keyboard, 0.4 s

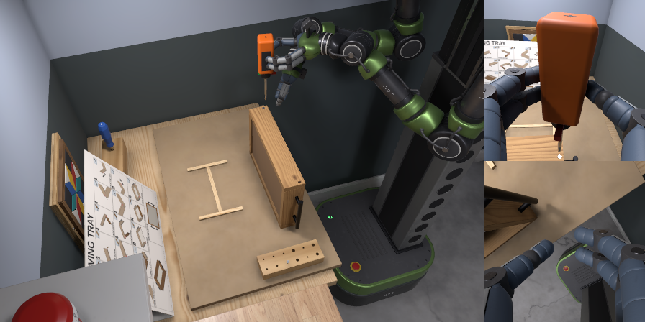R 106 918 1033, -28 96 -8, 23 15 96, 21, tips 0 -20 145, 12 19 147, -12 18 147. L 59 681 942, -97 16 -19, -19 3 98, 35, tips 0 26 144, 12 -26 145, -12 -26 145. Base. Camera 1951, -2 77 64, 100 3 0

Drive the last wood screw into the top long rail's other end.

R> x1 L> a7 r9 s31 k1 x15 thumb 0 1 1 middle 0 1 0
